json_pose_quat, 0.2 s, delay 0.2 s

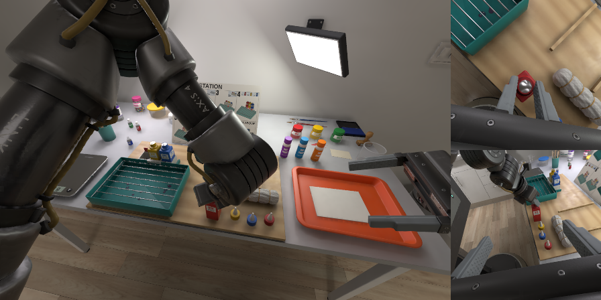R 355 -220 301, 13 90 -42, 99 -13 3, 110. L 437 79 127, 43 25 -87, 50 -87 0, 26. Camera 134 9 561, 76 8 -65, 11 -99 0
{"right": {"position": [0.355, -0.220, 0.301], "rotation": [0.344, -0.628, -0.563, -0.414], "gripper": 0.110}, "left": {"position": [0.437, 0.079, 0.127], "rotation": [0.066, -0.933, -0.250, -0.251], "gripper": 0.026}}

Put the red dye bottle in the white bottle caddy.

{"left": {"position": [0.437, 0.078, 0.130], "gripper": 0.009}}
